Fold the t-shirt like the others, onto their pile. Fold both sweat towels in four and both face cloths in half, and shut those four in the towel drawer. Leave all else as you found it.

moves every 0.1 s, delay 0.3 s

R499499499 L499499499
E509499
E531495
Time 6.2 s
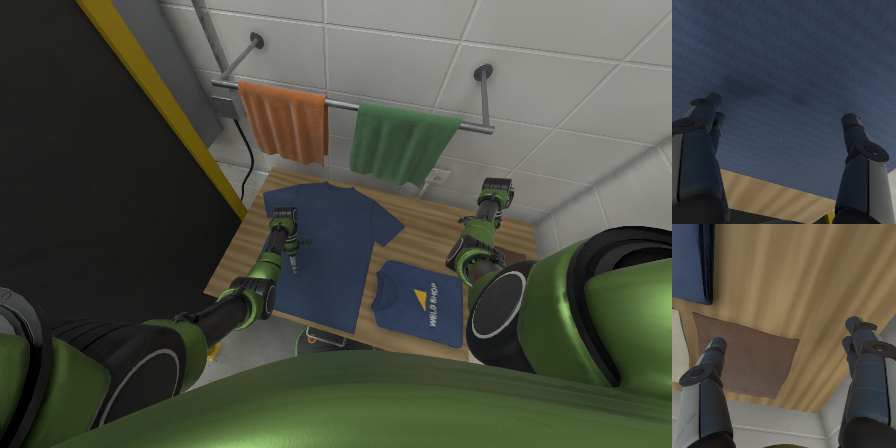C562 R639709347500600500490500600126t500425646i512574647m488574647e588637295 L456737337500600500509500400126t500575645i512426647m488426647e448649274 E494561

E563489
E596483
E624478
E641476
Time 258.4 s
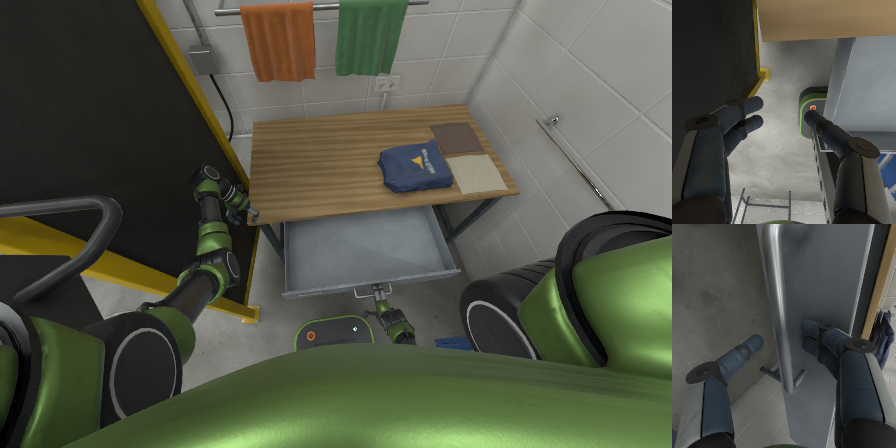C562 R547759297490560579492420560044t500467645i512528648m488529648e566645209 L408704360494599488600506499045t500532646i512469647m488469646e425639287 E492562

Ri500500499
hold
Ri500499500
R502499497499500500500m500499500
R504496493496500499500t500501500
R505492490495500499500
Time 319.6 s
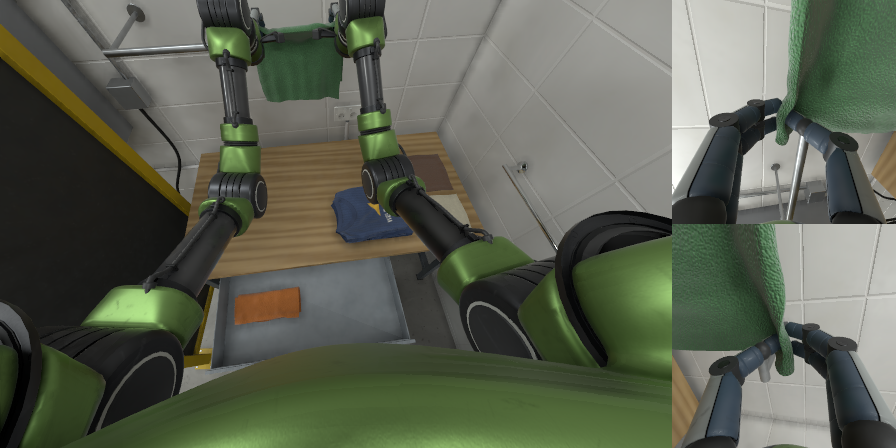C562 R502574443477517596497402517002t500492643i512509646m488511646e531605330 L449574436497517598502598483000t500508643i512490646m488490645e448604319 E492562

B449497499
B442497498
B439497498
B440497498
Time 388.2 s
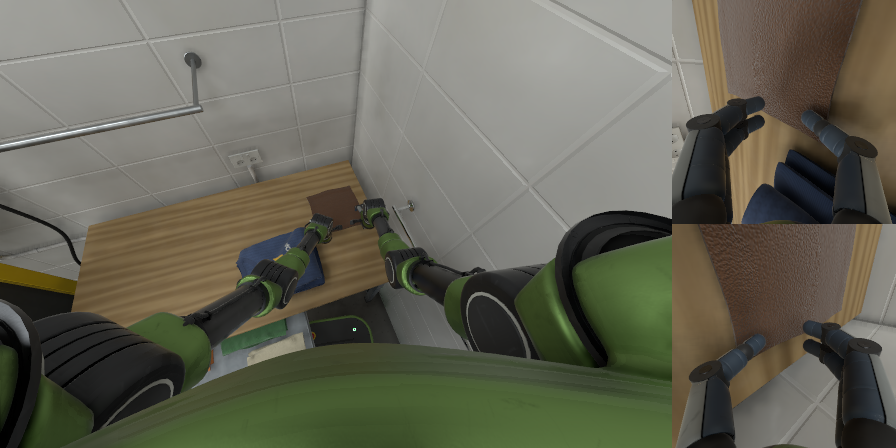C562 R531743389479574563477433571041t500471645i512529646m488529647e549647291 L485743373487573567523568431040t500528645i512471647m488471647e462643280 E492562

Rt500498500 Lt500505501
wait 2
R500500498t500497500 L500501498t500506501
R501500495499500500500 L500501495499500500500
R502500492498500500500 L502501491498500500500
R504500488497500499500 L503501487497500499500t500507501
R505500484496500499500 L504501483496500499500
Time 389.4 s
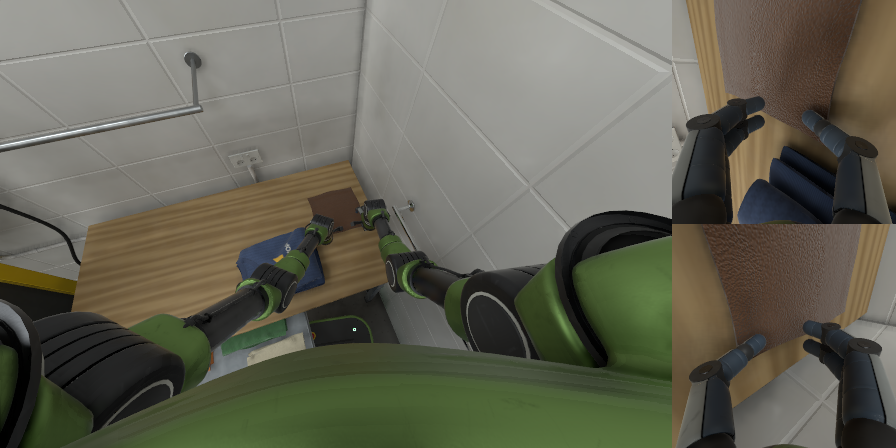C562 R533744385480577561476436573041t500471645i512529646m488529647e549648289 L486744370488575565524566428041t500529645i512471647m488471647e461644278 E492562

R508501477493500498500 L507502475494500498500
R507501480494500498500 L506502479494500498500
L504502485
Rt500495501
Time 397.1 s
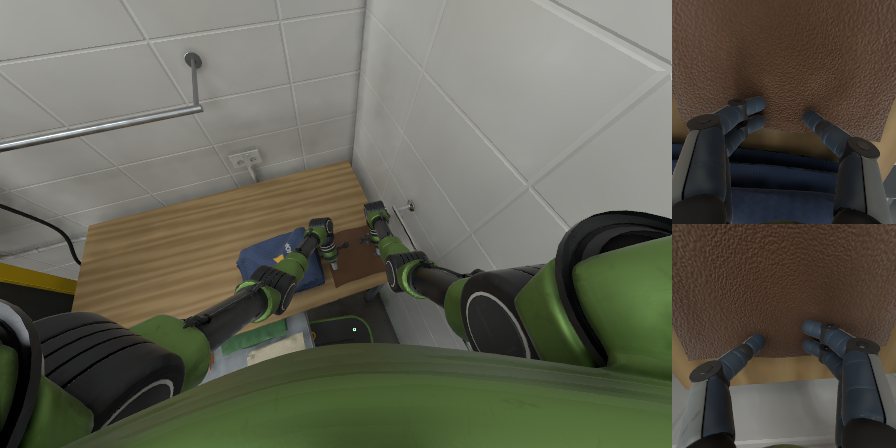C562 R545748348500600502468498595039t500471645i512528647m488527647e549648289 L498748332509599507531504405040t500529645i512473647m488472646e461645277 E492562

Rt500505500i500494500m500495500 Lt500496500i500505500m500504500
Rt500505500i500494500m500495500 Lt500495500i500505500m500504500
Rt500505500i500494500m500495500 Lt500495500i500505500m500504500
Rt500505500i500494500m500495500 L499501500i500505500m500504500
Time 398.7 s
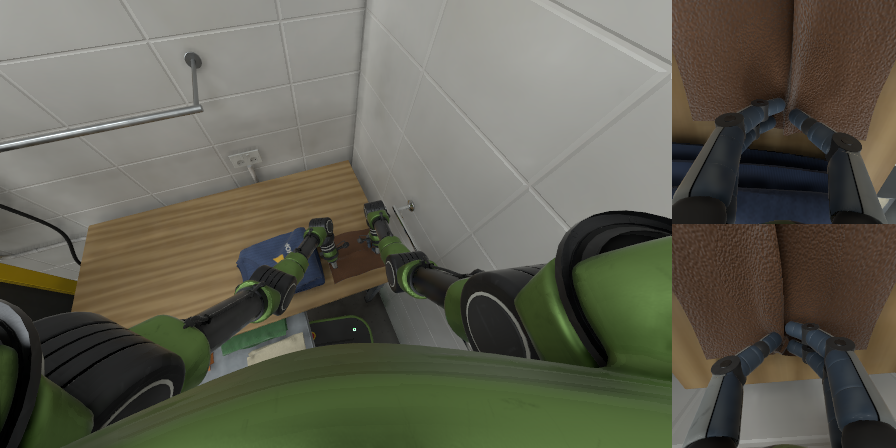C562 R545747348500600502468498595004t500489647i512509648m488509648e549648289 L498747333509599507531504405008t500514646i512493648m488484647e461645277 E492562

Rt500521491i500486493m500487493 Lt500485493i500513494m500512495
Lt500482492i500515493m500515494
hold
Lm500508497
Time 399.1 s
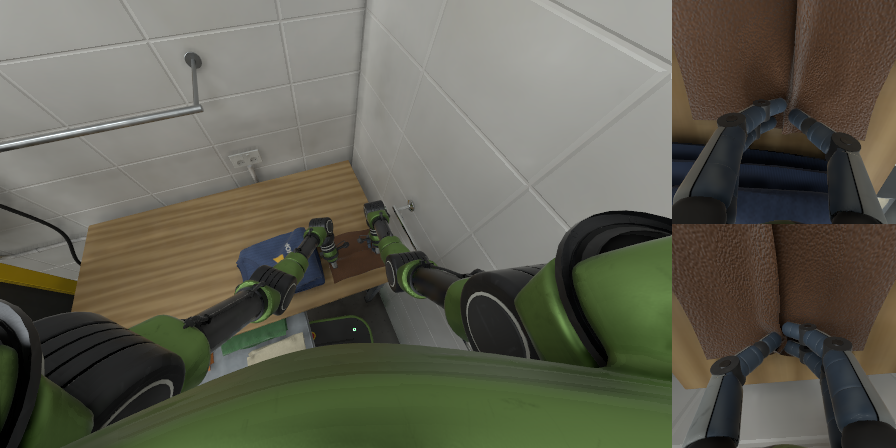C562 R545747348500600502468498595000t500489646i512506647m488507647e549648289 L498747332509599507531504405006t500513645i512494647m488485647e461645277 E492562

L499502499
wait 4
R500501499
hold
hold
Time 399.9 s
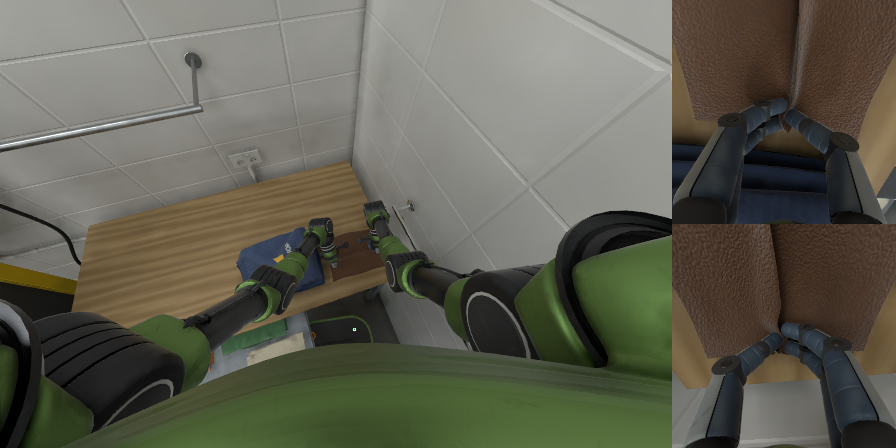C562 R545747347500600501468498595000t500490646i512506646m488506647e549648289 L498748332509599507531504405000t500510644i512495647m488492644e461645277 E492562

hold
hold
hold
R500502499
hold
L499502499
R500501499
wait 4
R500502499
hold
hold
hold
R500492500502500501500 L500492498501500501500
R500482500504500501500 L501481496503499502500
R500473498507500503500 L501472495507499503500
R501467496511500503500 L502467494511500504500
R501465493513500504500 L501465492513500505500
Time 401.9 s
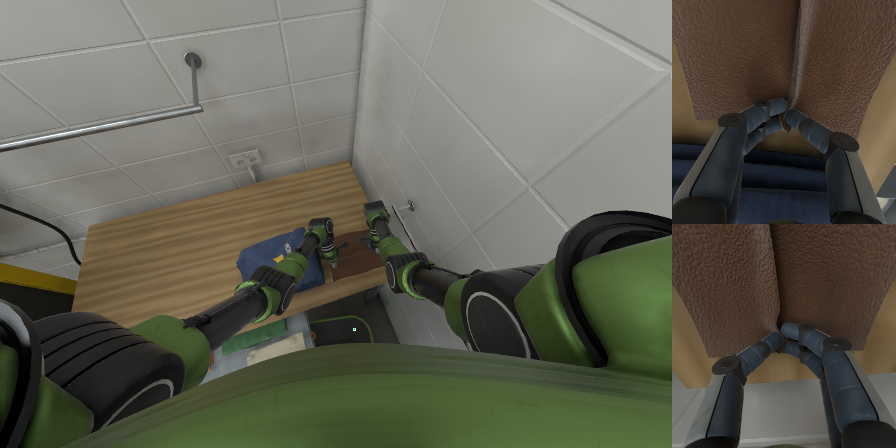C562 R545746347499600503468497595000t500490646i512506646m488506647e549649286 L498746332509599508531505405000t500510644i512495647m488492644e460646274 E492562

R501465492515500505500 L502465492515500505500
R502465492516500505500 L501465493516500506500i500515493
R502467493515500505500 L502467493515500505500
R502475495512500504500 L501476495511500504500
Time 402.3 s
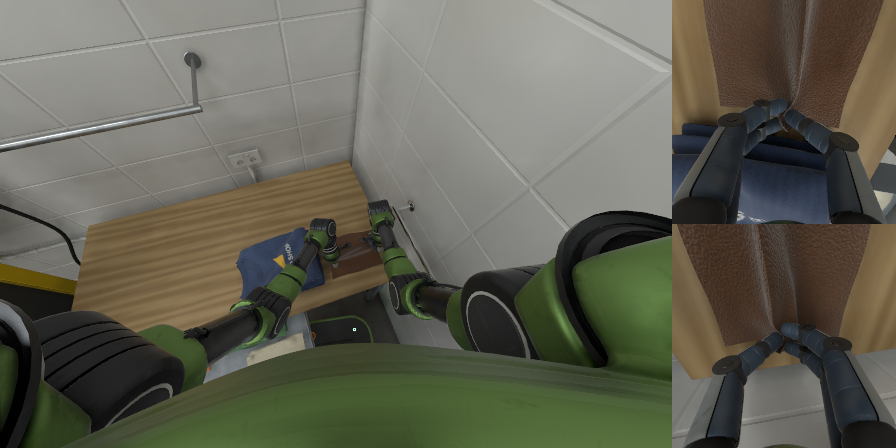C562 R545736347495599515469484594000t500491646i512506646m488506647e552654272 L498736331504598520531518407000t500510644i512495647m488492644e456652261 E492562

Lm500507497
R500494498503500501500 L500494498503500501500
hold
hold
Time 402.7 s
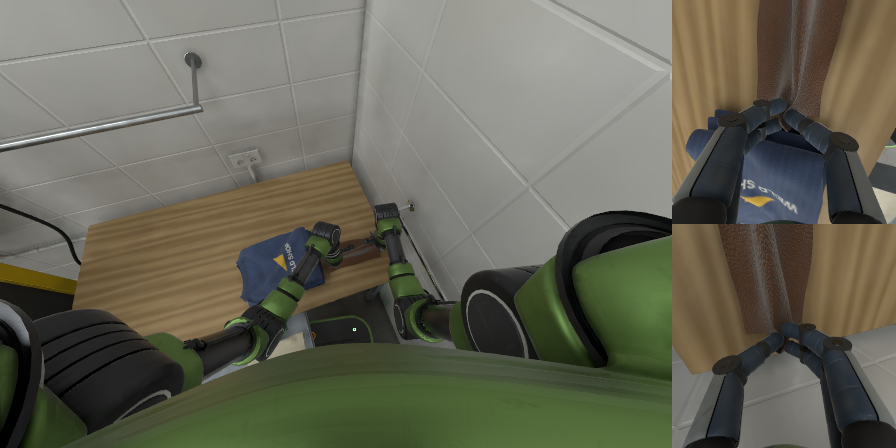C562 R545727346490595529470470590000t500491646i512506647m488506647e553656261 L499727330500594533530532410000t500510644i512494647m488492644e453654252 E492562

hold
hold
hold
R500499498
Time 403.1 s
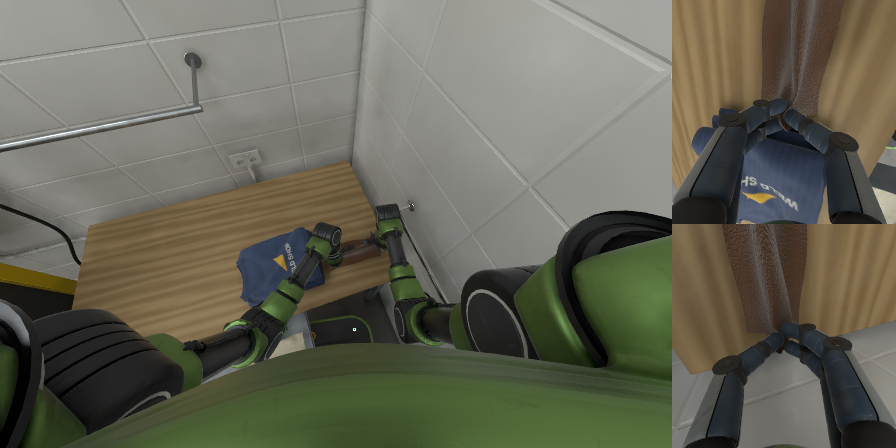C562 R545727345490595529470469590000t500491646i512506647m488506647e553656260 L499727330499594534530533410000t500510644i512494647m488492644e453654251 E492562

L499499498
hold
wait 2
R500490496505500502500 L501490496505500502500
R501480492510500503500 L502480493510500503500
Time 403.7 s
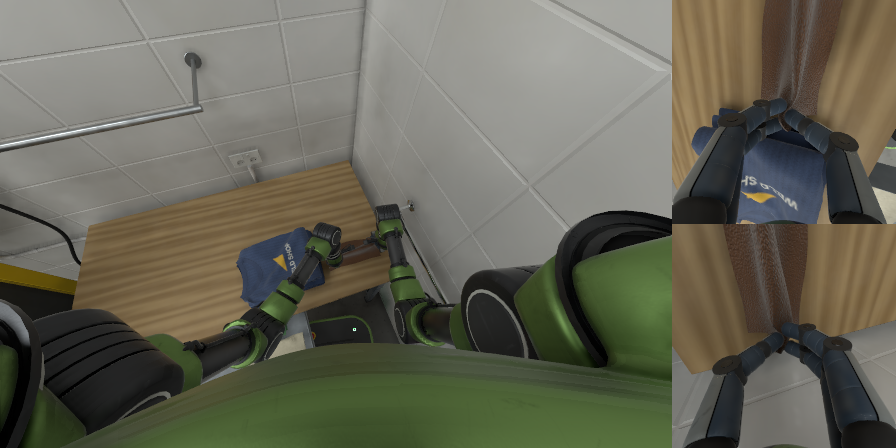C562 R545727345490595529470469590000t500491646i512506647m488506647e553656260 L499727329499594534530533410000t500510644i512494647m488492644e453655251 E492562

R502472488513500504500 L502472489513500504500
R502469485514500504500 L501469485514500504500
R500469482513500504500 L499469482513500504500
R498470480512500504500 L498470480513500504500
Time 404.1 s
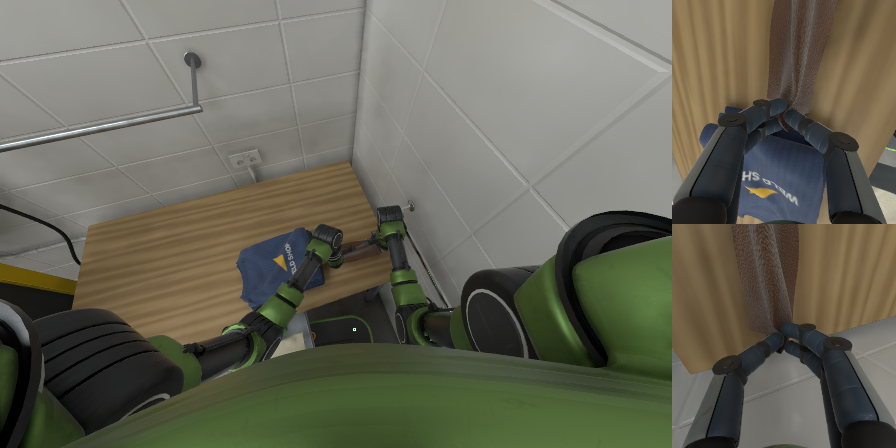C562 R546724344488593534470464588000t500491646i512506647m488507647e554656256 L499724328497592539529538412000t500509644i512494647m488492644e452655248 E492562

R496472478512500504500 L497473478512500504500
R496475476512500504500 L496476476512500504500
R495478474511500504500 L495479474510500504500
R494480472509500503500 L494481472509500503500
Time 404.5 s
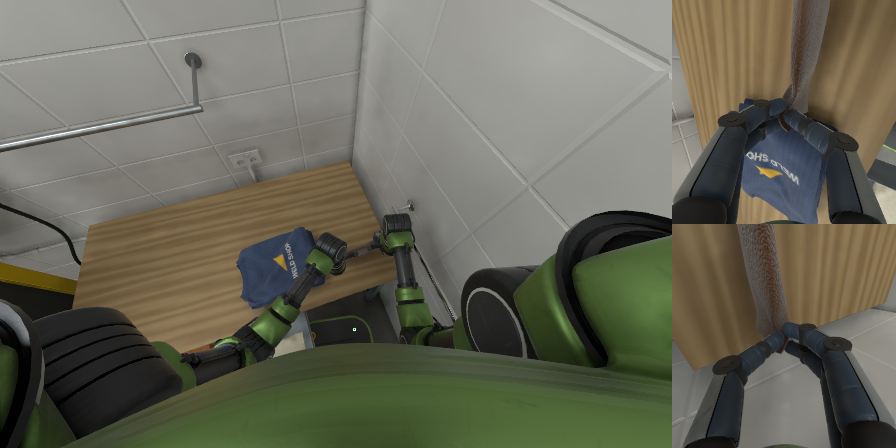C562 R545713339484586548473449582000t500491646i512506647m488507647e555656240 L499713323493584553527553420000t500509644i512494648m488492645e446656238 E492562

R493483470508500503500 L493483471508500503500
R492485469507500502500 L491485470507500502500
R491487467507500502500 L490487468507500502500
R491489468507500502500 L490489468507500502500
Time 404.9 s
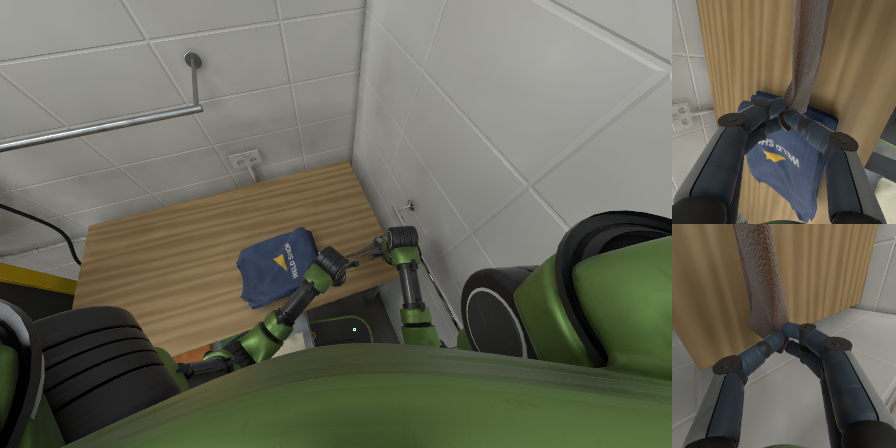C562 R544707332481581556474441576000t500491646i512506647m488507647e555654230 L498707316490579561525561425000t500509644i512494648m488492645e442656233 E492562

R493493475505500502500 L493493476
L495496485503500501500
L498498494
hold
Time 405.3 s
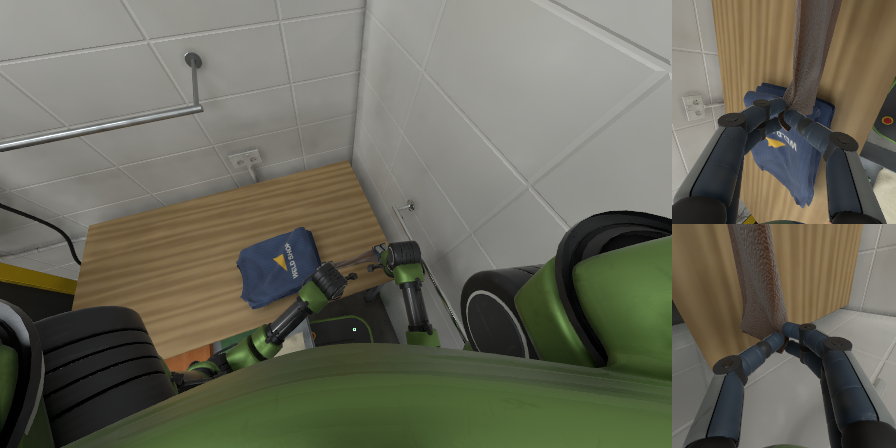C562 R541703323480576562476435572000t500491646i512507647m488507647e558649217 L495703307489574567524567430000t500509644i512494648m488492645e433655226 E492562

hold
hold
hold
L500500499
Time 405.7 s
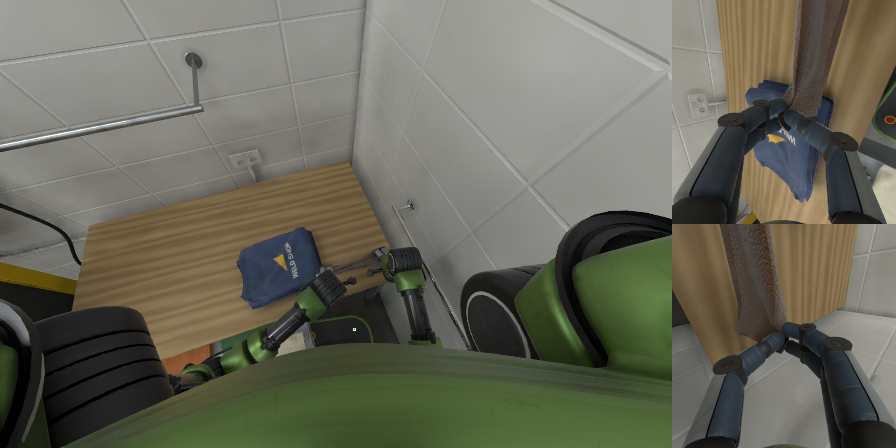C562 R541702320479575563476433571000t500491646i512507647m488507647e559647212 L494702305488573568523568431000t500509644i512494648m488492645e430654224 E492562

R500500500 L500501499
hold
hold
L500500500
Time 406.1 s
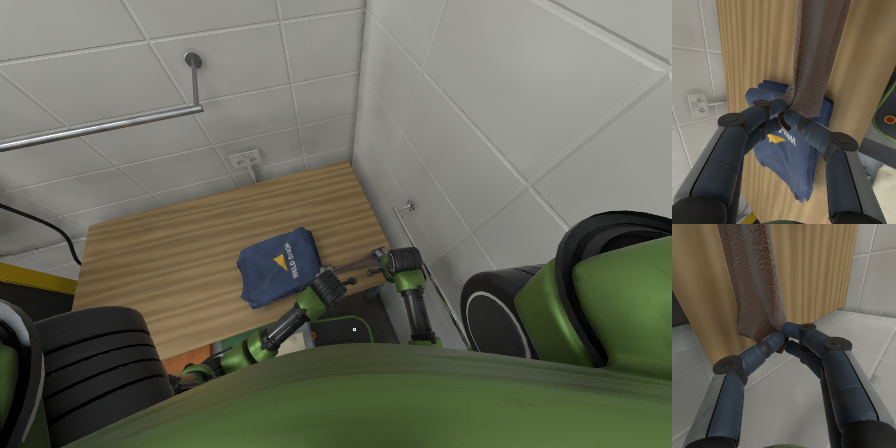C562 R541703320479575563476433571000t500491646i512507647m488507647e559647212 L494703305488573568523568431000t500509644i512494648m488492645e430654224 E492562

hold
hold
B499502500
B497509501
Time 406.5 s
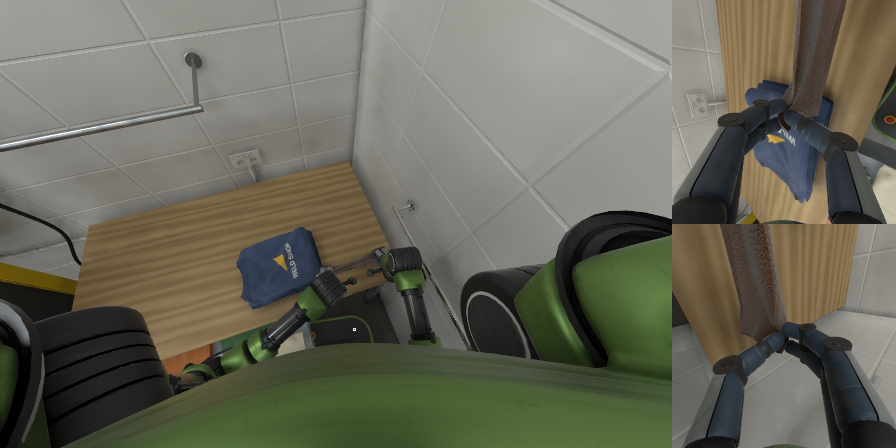C562 R541703321479575563476433571000t500491646i512507647m488507647e559648212 L494703305488573568523568431000t500509644i512494648m488492645e430654224 E492562

R499500499 B494521503
B490534504
B487545505
B485553506
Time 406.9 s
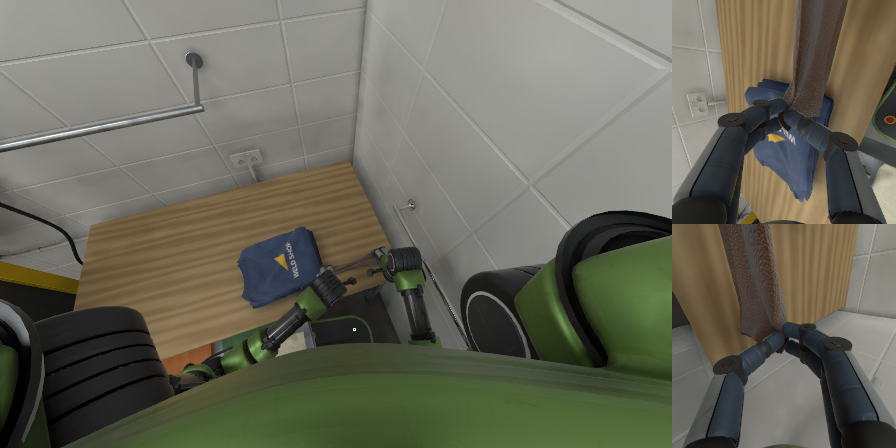C562 R539703320478575563477433571000t500491646i512507647m488507647e556648211 L493703304488573568523568431000t500509644i512494648m488492645e428654223 E492562

B483558507
B481561507
B482561507
B483557507
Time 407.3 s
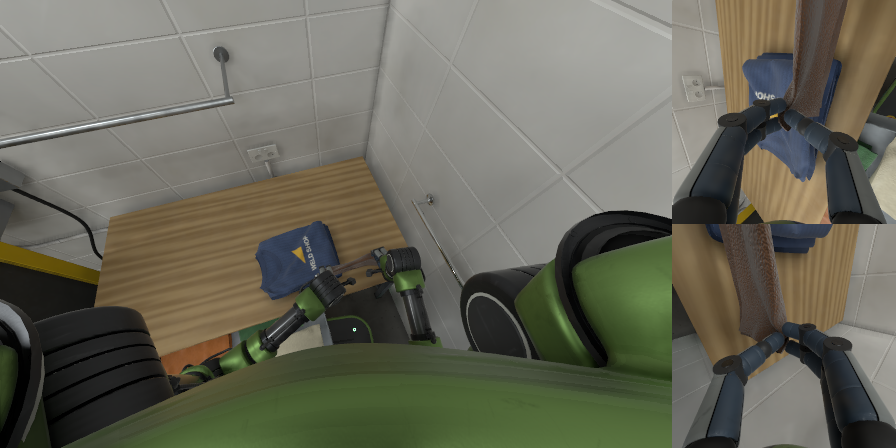C562 R540703320479575563476433571000t500491646i512507647m488507647e562647213 L493703304488573568523568431000t500509644i512494648m488492645e432654225 E492562

B485551506
B487543505
B490533504
B494522503
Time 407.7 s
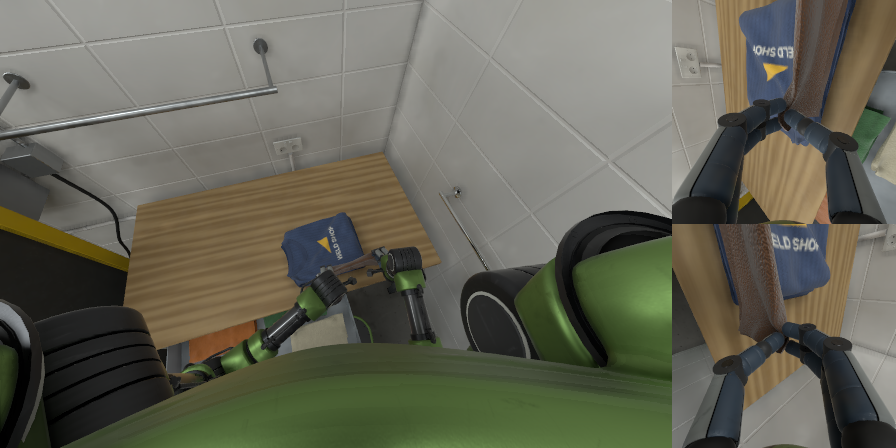C562 R541703321479575563476433571000t500491646i512507647m488507647e563648214 L495703305488573568523568431000t500509644i512494648m488492645e434654226 E492562

B497510502
B497507502
B492514505
B487527509
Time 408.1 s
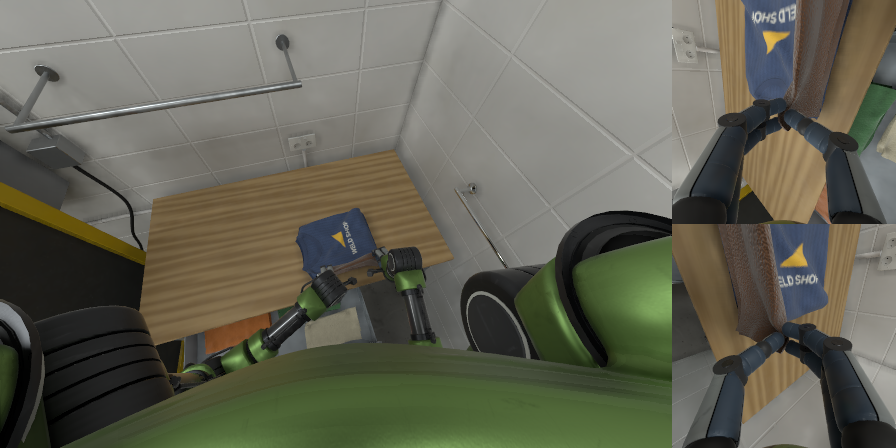C562 R542702321479574563476433571000t500491646i512507647m488507647e561648213 L495703305488573568523568431000t500509644i512494648m488492645e433654226 E492562

B481537513
B476546515
R493497495501500499500 B473553517
B471557519
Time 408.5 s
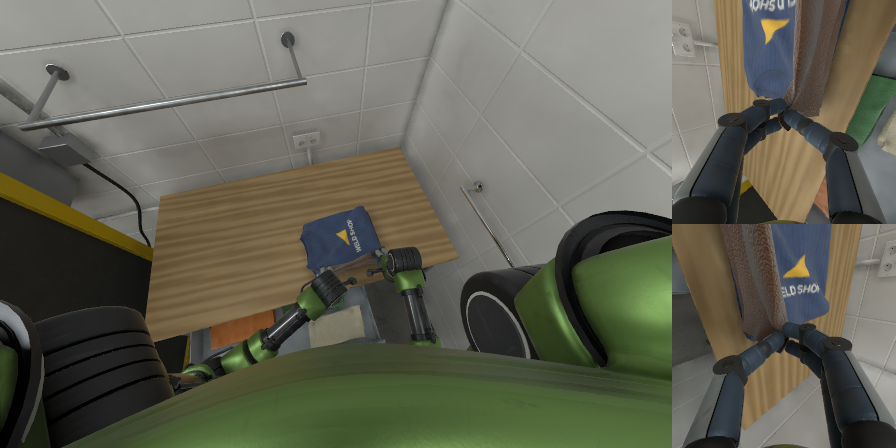C562 R538703319478575563477433571000t500491646i512507647m488507647e557647211 L492703304487573567523568430000t500509644i512494648m488492645e428654224 E492562

B470558520
B471556519
B473553518
B475548517
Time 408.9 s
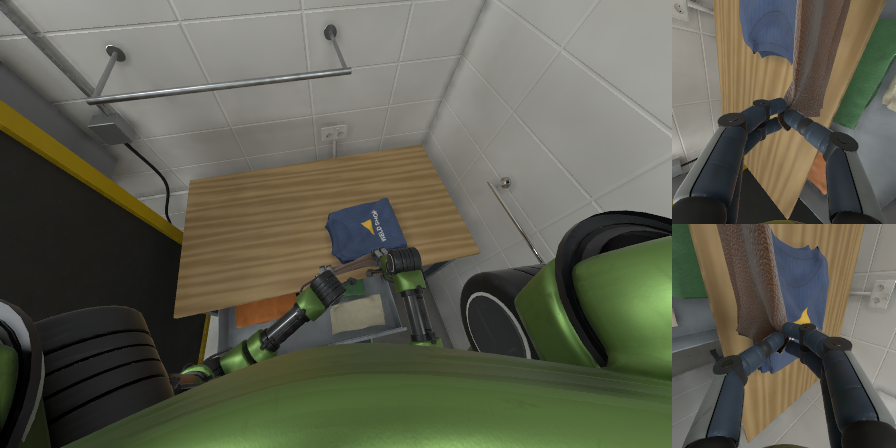C562 R541703320479574563476433570000t500492646i512507647m488507647e564647214 L494703305488573568523568431000t500509644i512494648m488492645e434654227 E492562

B479541514
B484532511
B489522507
B495510504
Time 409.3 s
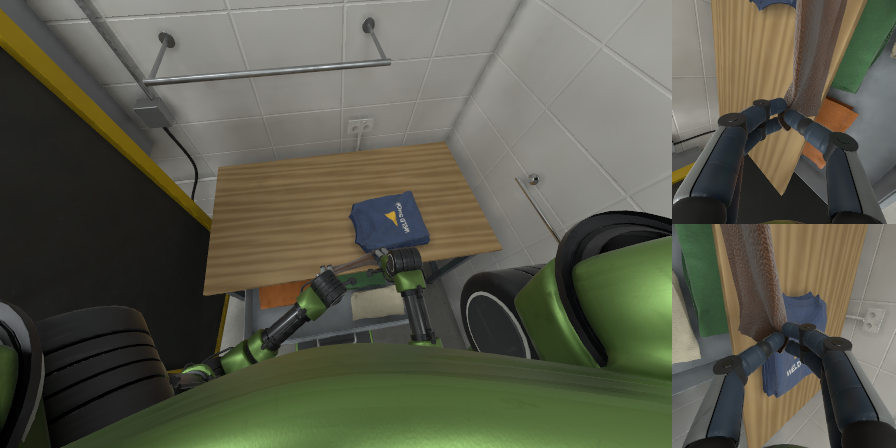C562 R541703321479574564476433570000t500492646i512507647m488507647e560647213 L495703305488573568523568431000t500509644i512494648m488492645e431654225 E492562

hold
hold
hold
hold
